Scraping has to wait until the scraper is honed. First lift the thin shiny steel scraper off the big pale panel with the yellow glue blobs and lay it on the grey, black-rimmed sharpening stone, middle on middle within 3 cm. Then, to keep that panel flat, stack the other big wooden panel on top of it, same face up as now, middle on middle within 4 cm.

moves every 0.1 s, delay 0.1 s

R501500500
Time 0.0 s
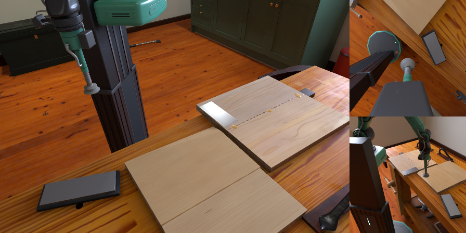C539 R435580385500600499475499403040e447452436

R505501502500501500500
R512502505500503500500
R524505510500504500500
R538509514500505500500
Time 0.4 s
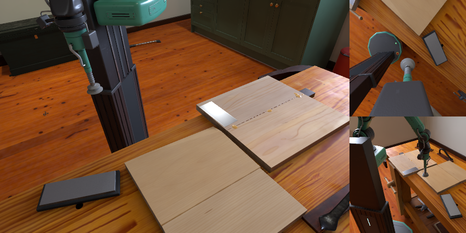C539 R438581386500600499472499404040e448452436

R548512518500506500500
R552513520500507500500
R553514521500507500500
R553514520500507500500
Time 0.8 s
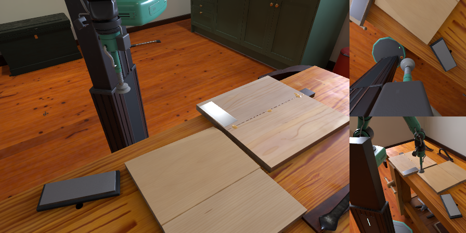C539 R458586393499600499464499407040e457452436

R553515520500507500500
R552516520500507499500
R552517521500507499500
R551517520500507499500
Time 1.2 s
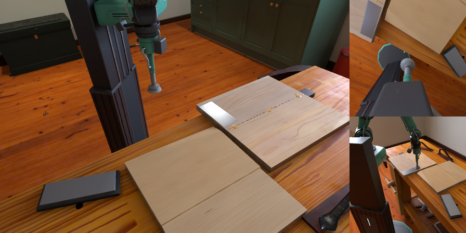C539 R481593401499600499455499411040e469454436

R551518519500506499500
R551519519500506499500
R551521519500507499500
R550522519500507499500
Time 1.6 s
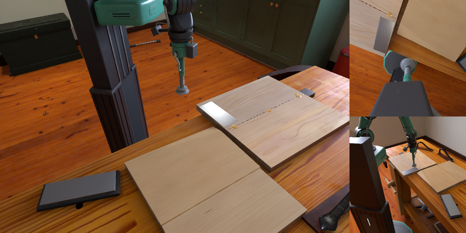C539 R503601408499600499447499415040e484459436

R548524519500507499500
R547526518500507499500
R543530517500507499500
R538534514500507499500
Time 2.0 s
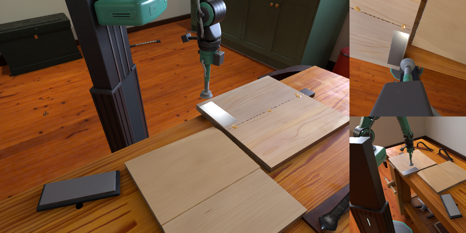C539 R523611415498600499439498421040e500469438

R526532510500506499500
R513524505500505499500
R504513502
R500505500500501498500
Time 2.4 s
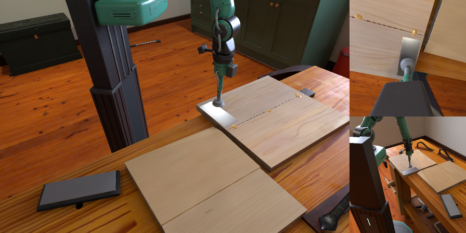C539 R533623419498600499432498426040e510481438

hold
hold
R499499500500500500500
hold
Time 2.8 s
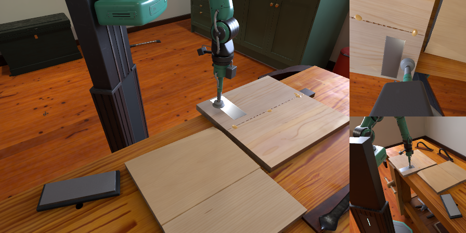C539 R533624419500600499432499427040e510482438

R500500501
R505500505
R511501510
R518503515
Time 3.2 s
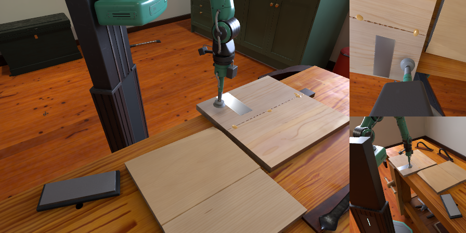C539 R535624420499600499432499427040e511482439

R520506518
R519512517
R513517513
R507517507
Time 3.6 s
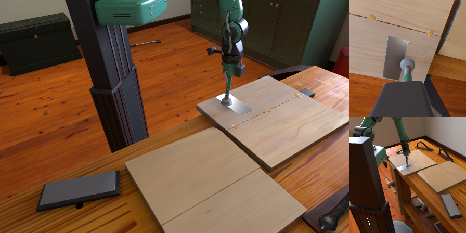C539 R543628427499600499432499427040e516486443

R502513502
R499511500
R498509499
R498506499
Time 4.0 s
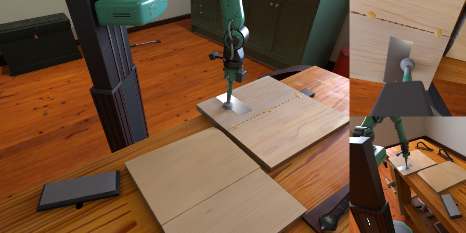C539 R544634428499600499432499427040e519492444

R499504499500500500460
R499503500
R499502500
hold
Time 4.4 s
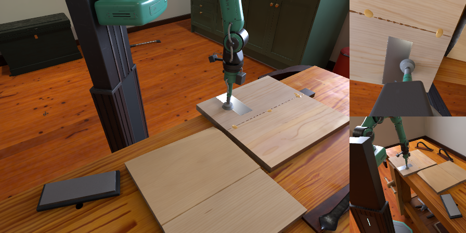C539 R544636428499600499432499427000e519494443

hold
hold
hold
R499495500500500500540
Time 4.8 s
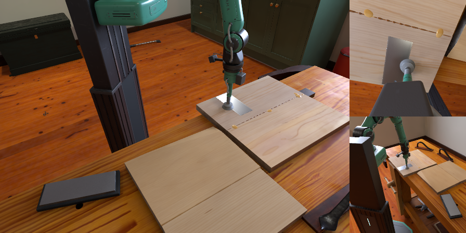C539 R544636428499600499432499427000e520494443

R499487500
R501475501500501500500
R504468503
R510472508500502500500
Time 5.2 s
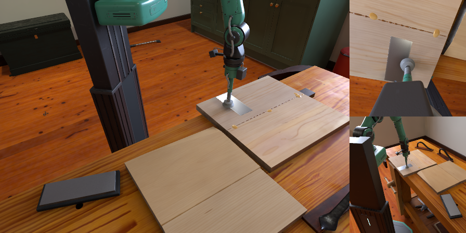C539 R545629428499600499432499427040e518489444

R514484512500503500500
R514495512500503500500
R511501508500502500500
R506502504
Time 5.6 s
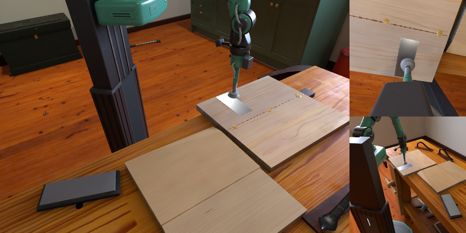C539 R550623433499600499429499430040e519484449

hold
hold
hold
hold
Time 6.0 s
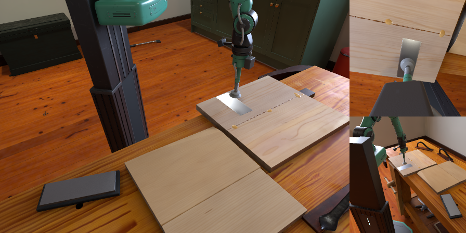C539 R551624433499600499429499430040e520485450

hold
R498499499
hold
hold
hold
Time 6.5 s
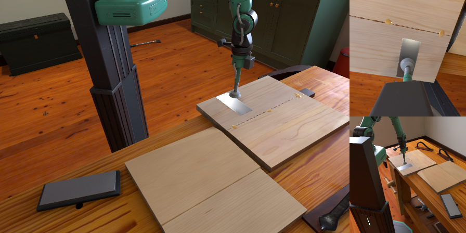C539 R551624433499600499429499430040e520484450

R498506500
R498514500
R497520500
R498521499
R498518500
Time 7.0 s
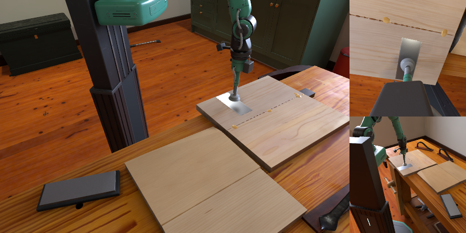C539 R551629433499600499429499430040e521489449

R499513500
R499508500
R498505500500500500460
R498503500
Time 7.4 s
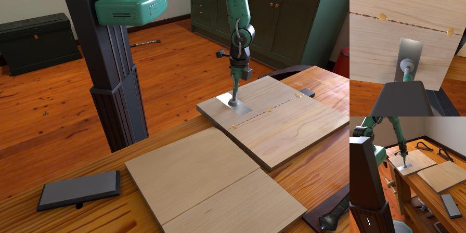C539 R551635433499600499429499430040e522494448

R498502500
hold
hold
R500501499
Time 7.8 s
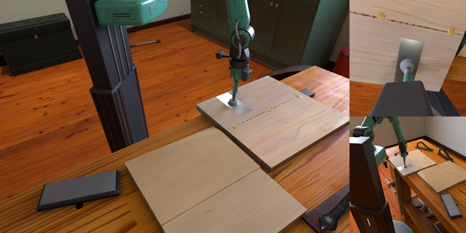C539 R550635433499600499429499430000e523495448

hold
R503501498
hold
hold
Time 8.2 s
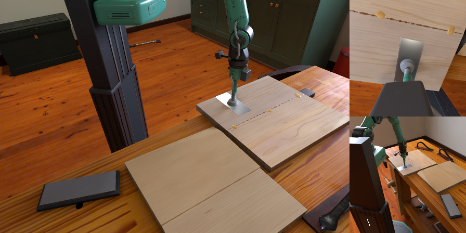C539 R550635433499600499429499430000e523495448

hold
hold
R502502499
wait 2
R502502498
hold
R502501499
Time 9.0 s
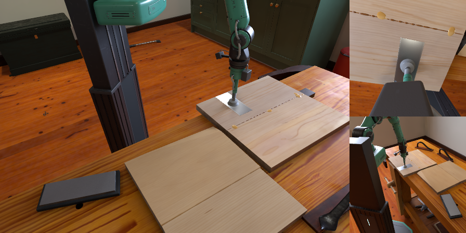C539 R551635433499600499429499430000e523495448

R501496499
R500488498
R492479492500498500500
R482475486501495500500
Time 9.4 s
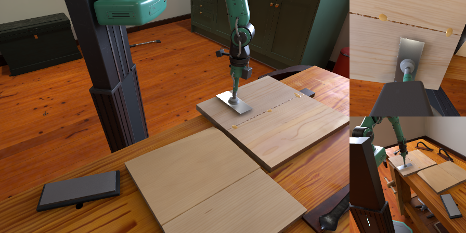C539 R551632433500600499429499430000e522493448

R470480477501491500500
R462488470500489501500
R457496466500488501500
R457499466500488501500
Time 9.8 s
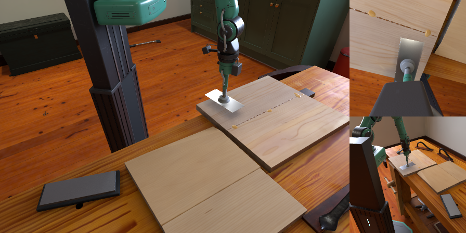C539 R537625423500600499439500421000e514484442

R456500466500487500500
R456500466500487500500
R456500466500488501500
R457501467499488501500
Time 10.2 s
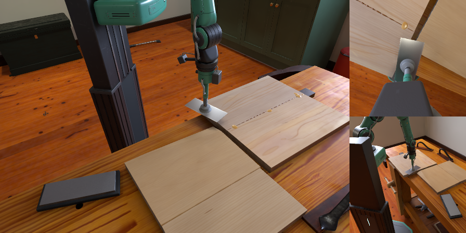C539 R518625410501600500454500411000e503482431

R457501467499487501500
R456501466500487501500
R456500465500488501500
R457500465500488500500
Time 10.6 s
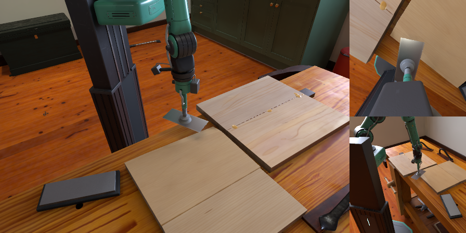C539 R498625397500600500470500405000e489482421

R457500465499488500500
R457501466499487501500
R456501467500487501500
R457500466500488501500
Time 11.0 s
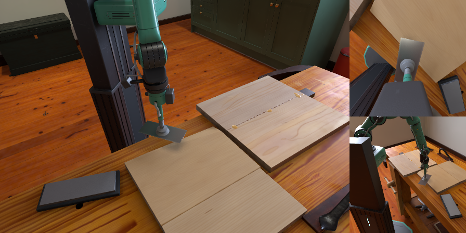C539 R480625383500600499488499401000e475484414

R457500465500488500500
R456501465499488500500
R456501465499488500500
R456501466500488501500
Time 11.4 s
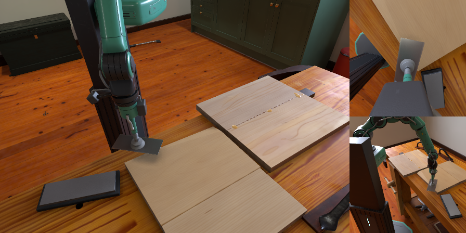C539 R460625370501600499505499400000e461488410

R457501465500487501500
R457501465499487501500
R457501465499488500500
R456502466500488500500
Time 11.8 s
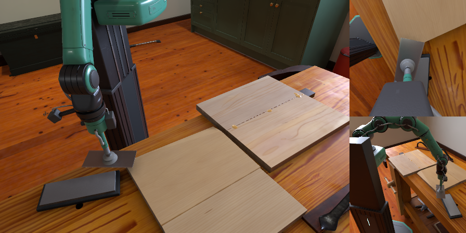C539 R442625356500600499523499403000e449495407

R459506468500488500500
R463511471499488501500
R475514479499490501500
R487514488499492501500
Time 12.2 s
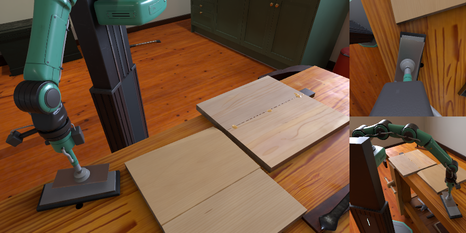C539 R424628345501600500539500408000e440509405

R497509494499495500500
R500504497
hold
R500501499
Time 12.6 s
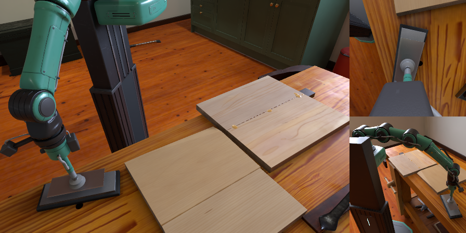C539 R423631343501600499545499411000e438516405

hold
hold
R501506499
R502511500
R502513500
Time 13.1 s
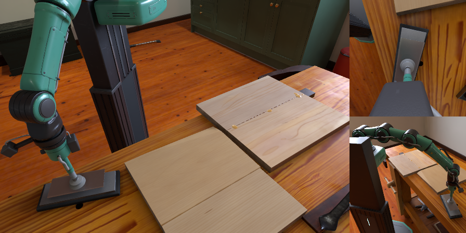C539 R423632343501600499545499411000e438517405

R501512498
R501510499
R501507499
R501505499
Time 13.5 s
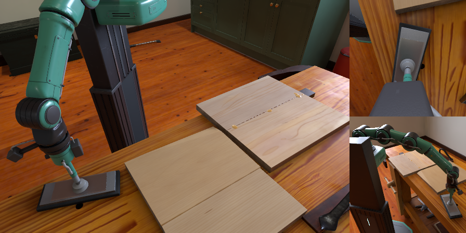C539 R423636343500600499545499411000e438521405

R501505499501500500530
R501506499
R501507499
hold
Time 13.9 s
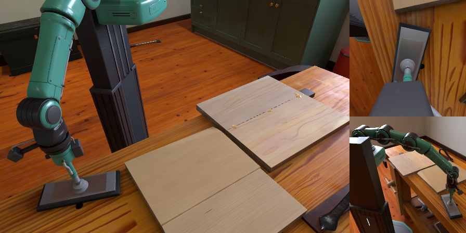C539 R423637343500600499545499411040e439522405

hold
hold
hold
R501501503
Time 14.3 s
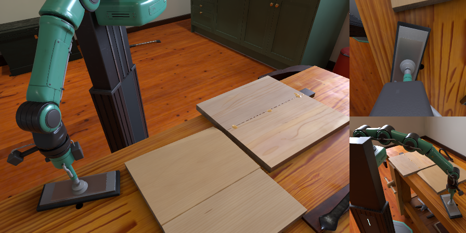C539 R423638342500600499545499411040e439522405

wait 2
R501495503
R502487503499500499500
R506473502
R512463502
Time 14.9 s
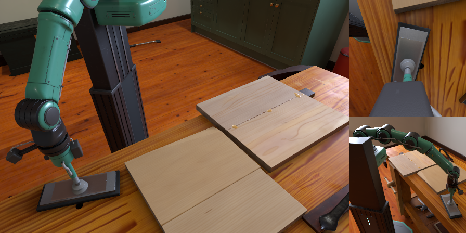C539 R423635343501600499545499411040e438519405

R525461500
R539469502500500500500
R549480502
R553489502500500500500
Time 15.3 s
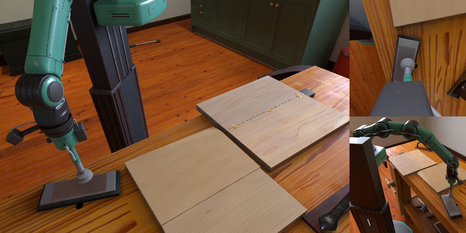C539 R432621343501600497545497411040e443503405

R554496502499500499500
R554498502
R554499503
R554499502
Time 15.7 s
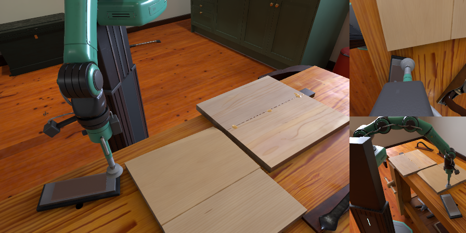C539 R454619343501600496545496411040e456498405

R554500502499500499500
R554500502
R554500502499500499500
R553499502
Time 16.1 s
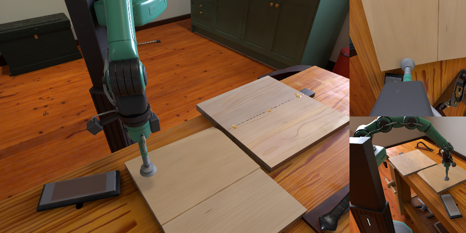C539 R477619343502600496544495411040e468499406

R553500502499500499500
R553502502
R550505502499500499500
R544508502
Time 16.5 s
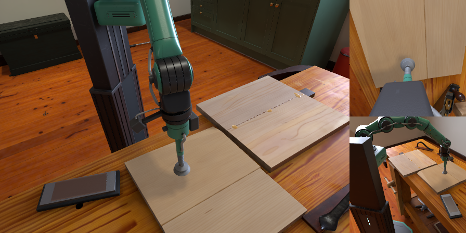C539 R500619343502600495544494411040e480503407

R529511502499500499500
R515511501
R505507501499500499500
hold
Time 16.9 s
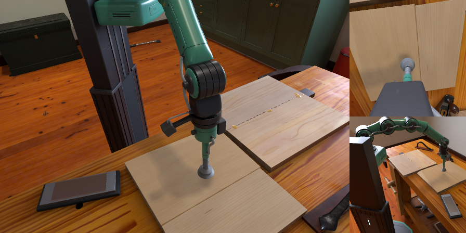C539 R513624343503600494544493411040e487511408

hold
hold
hold
hold
R498498502
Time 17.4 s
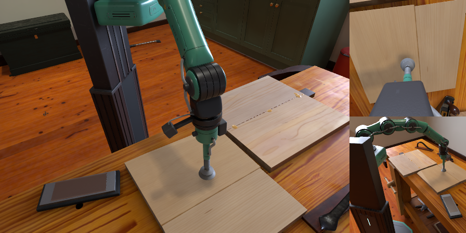C539 R514624343503600493544493411040e487511408

R498497503
hold
hold
hold
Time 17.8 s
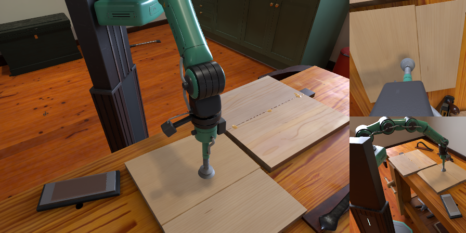C539 R513624343503600493544493411040e487510408

R500507500
R500514500
R500520500
R501520499
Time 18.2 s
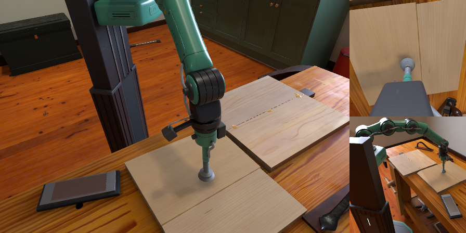C539 R513628343503600494544493411040e487514408

R500519500
R500514500
R500507500499500500500
R499504500499500500460
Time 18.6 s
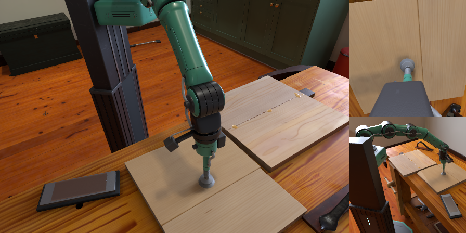C539 R514635342503600494544493411040e487522409

R499503501
R499503501
hold
hold
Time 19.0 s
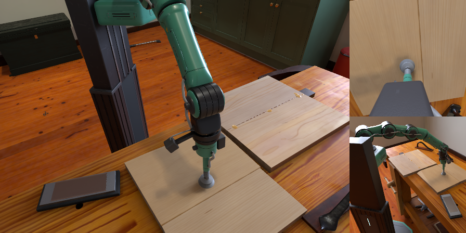C539 R514636342503600493544492411000e487524409

R501498498
R502493495
R503484494
R504472493
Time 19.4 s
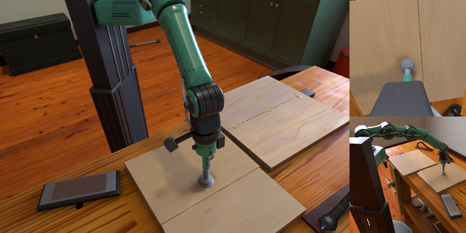C539 R513635343503600493544493411000e487525409

R505457493
R508449496
R516448511
R525460526
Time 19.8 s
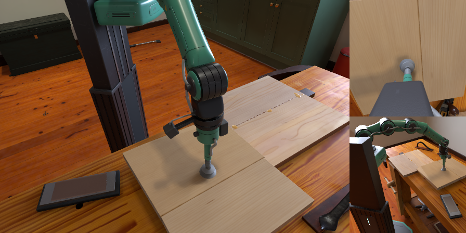C539 R515622343503600493544492411000e487513408

R534474536
R537485539
R538490541
R537491540
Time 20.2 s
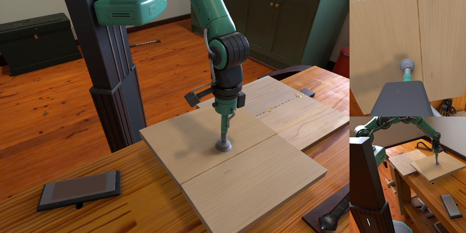C539 R528615359503600493544492410000e495498415

R537492541
R537493542
R537494543
R537493542
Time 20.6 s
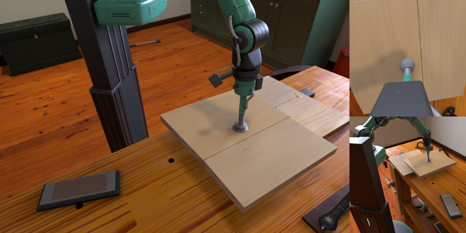C539 R544615377503600493544492410000e504492424

R537494542
R537494542500499500500
R537494543
R537494543
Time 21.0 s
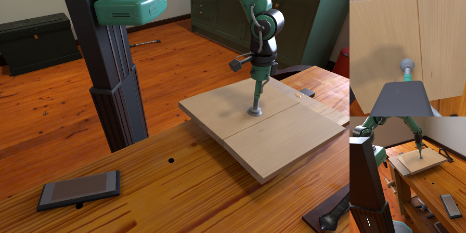C539 R559615395503600493544493411000e513491434

R537495542
R535497541
R531501537
R525504530
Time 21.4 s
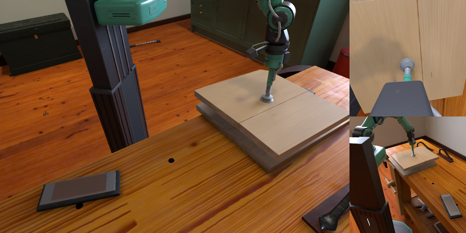C539 R575615413503600493544493411000e521493444

R516506517
R508505507
R503501500
Re504498500
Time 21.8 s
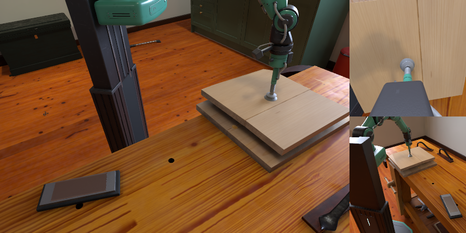C539 R581620420503600494545493411000e526498449

Re503496500
Re503496500
Re503497500
R501494499499500500500e502498500
Re503497500
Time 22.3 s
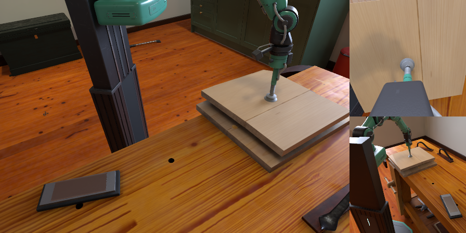C539 R581620420503600494545493411000e526499449

hold
R501496499
R501501498e503504498
R501506498e504508498
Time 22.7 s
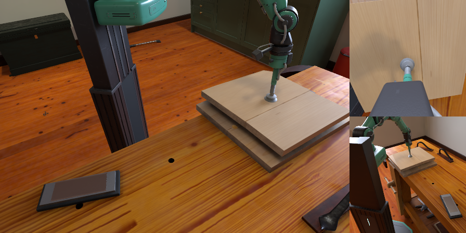C539 R581620420503600493545492411000e526499449

R500508498e504508498
R501506499e503506499
R501503499e504505500
R501500499e503503498
